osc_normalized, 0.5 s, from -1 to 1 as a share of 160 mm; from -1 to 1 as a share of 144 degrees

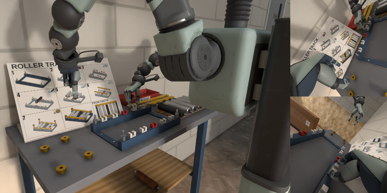R 459 30 63, -27 14 -95, 2 99 14, 12, tips 13 21 105, 13 55 105, 6 37 55, -8 35 49. L 400 336 192, 0 -1 -100, -91 42 0, 29, tips 13 -11 104, 12 -67 105, 5 -37 62, -8 -34 55. Base. Camera -191 614 375, 67 -68 -29, -71 -71 2

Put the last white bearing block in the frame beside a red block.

[0.001, -0.002, -0.037, -0.008, 0.000, 0.000, 1.00, -0.005, -0.018, 0.001, -0.006, 0.019, 0.002, 0.000, 0.003, 0.026, 0.000, -0.004, 0.018, 0.000, 0.000, 0.000, 0.000, 0.000, 0.000, 0.29, 0.000, 0.000, 0.000, 0.000, 0.000, 0.000, 0.000, 0.000, 0.000, 0.000, 0.000, 0.000, 0.000, 0.000, 0.000]
